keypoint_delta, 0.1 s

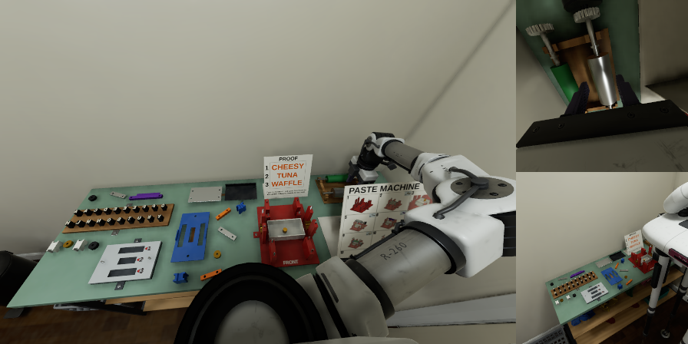R 400 570 455, 0 100 0, 6 0 -100, 49. Base. Camera 656, 0 73 68, 100 0 0

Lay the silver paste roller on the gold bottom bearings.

R500524500500500506500500494 B500500500
